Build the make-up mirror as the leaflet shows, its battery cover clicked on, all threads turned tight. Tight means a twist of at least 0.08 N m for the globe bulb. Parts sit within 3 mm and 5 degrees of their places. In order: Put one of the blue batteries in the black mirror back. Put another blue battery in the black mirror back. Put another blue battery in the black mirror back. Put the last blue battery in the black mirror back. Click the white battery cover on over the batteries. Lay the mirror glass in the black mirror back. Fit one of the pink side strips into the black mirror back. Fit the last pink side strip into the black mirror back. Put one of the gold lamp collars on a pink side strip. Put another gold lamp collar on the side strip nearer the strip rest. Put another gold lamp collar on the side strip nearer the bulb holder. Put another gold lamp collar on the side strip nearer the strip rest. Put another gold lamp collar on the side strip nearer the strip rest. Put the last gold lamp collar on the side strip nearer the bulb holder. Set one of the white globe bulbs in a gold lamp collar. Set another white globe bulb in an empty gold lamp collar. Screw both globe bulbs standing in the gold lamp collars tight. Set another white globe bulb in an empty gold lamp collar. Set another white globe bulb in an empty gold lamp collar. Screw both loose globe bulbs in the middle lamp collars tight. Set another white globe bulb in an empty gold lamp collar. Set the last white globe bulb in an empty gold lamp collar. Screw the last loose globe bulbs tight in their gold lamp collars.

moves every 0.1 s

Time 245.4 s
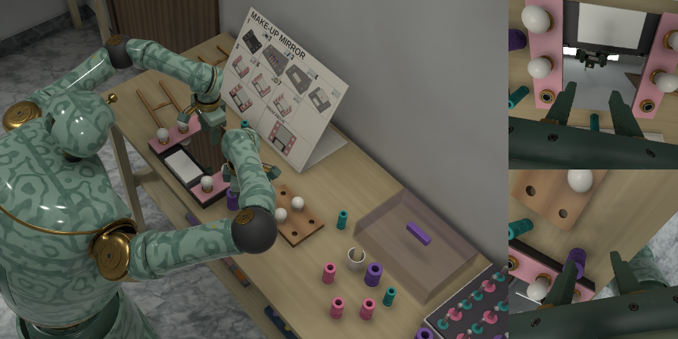C552 R492834485500600501493501400046e499763414 L471828533499600501441499581046e411784571

R516500450e499522447 L536503458500455499500
R516500451e496527448 L536506458500456499500
R517500451e492529448 L536507458500455499500
R517500450e488530452 L529505466500464499500
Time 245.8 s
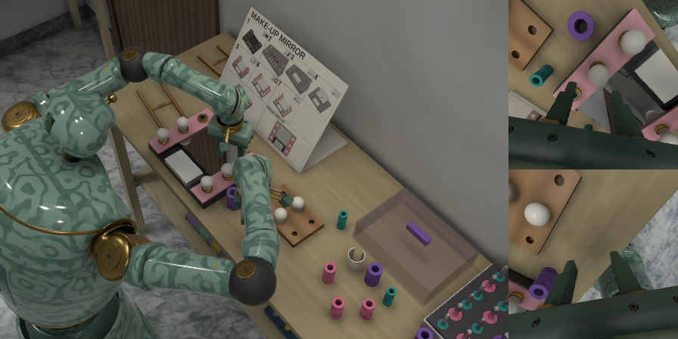C552 R499834464500600501493501400046e498774392 L486830516499600500404499529046e423779552

R517499450e484530453 L515502482500482499500
R513499461e486525466
R507500480
hold
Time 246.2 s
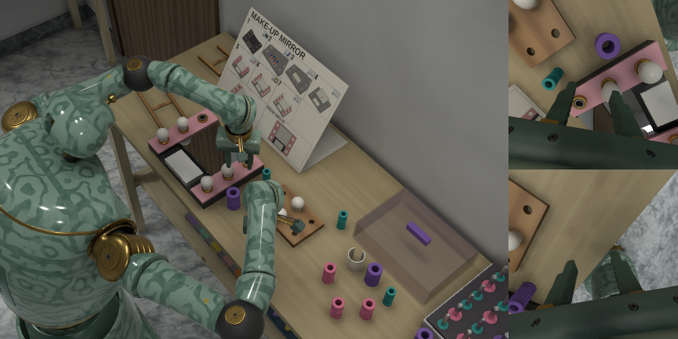C552 R504834449500600501493501400046e492783378 L489831511500600500401500513046e426778546

hold
R499499500
B501496498
B505485494
